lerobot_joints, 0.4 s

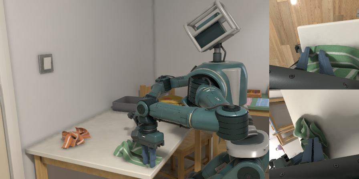R joints 82 -9 -97 92 -114 36 -69, 313 294 815, 1 77 -64, -1 -64 -77, 2. L joints 98 121 -102 140 -97 91 -90, 197 424 794, -1 1 -100, 94 -34 -1, 24. Torso joints 252. Base. Camera -162 1244 1237, 44 -88 -19, -90 -44 -4
{"right_j1.pos": 81.6, "right_j2.pos": -8.8, "right_j3.pos": -97.2, "right_j4.pos": 91.5, "right_j5.pos": -114.1, "right_j6.pos": 36.0, "right_j7.pos": -69.5, "right_grip.pos": 2, "left_j1.pos": 98.4, "left_j2.pos": 120.9, "left_j3.pos": -102.0, "left_j4.pos": 140.1, "left_j5.pos": -96.7, "left_j6.pos": 90.9, "left_j7.pos": -90.4, "left_grip.pos": 22, "t1.pos": 252.2, "forward.pos": 0.0, "left.pos": 0.0, "turn_left.pos": 0.0}

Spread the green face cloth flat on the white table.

{"right_j1.pos": 81.6, "right_j2.pos": -8.8, "right_j3.pos": -97.2, "right_j4.pos": 91.4, "right_j5.pos": -114.0, "right_j6.pos": 36.0, "right_j7.pos": -69.6, "right_grip.pos": 0, "left_j1.pos": 98.3, "left_j2.pos": 120.0, "left_j3.pos": -102.5, "left_j4.pos": 139.9, "left_j5.pos": -97.1, "left_j6.pos": 90.3, "left_j7.pos": -89.7, "left_grip.pos": 14, "t1.pos": 252.1, "forward.pos": 0.0, "left.pos": 0.0, "turn_left.pos": 0.0}
